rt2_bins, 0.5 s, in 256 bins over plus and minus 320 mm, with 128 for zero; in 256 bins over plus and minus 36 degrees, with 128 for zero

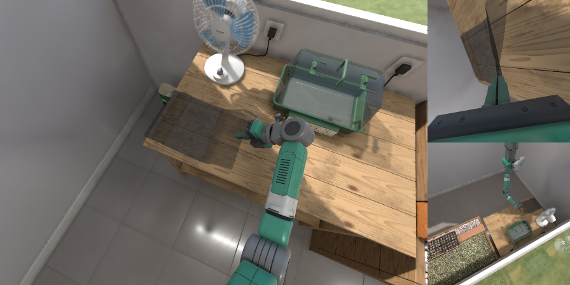R 539 30 105, 1 71 -70, -1 -70 -71, 2. Base. Camera 252 21 725, 34 13 -93, 37 -93 0

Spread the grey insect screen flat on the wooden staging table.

0 128 111 124 128 128 128 243 128 128 128
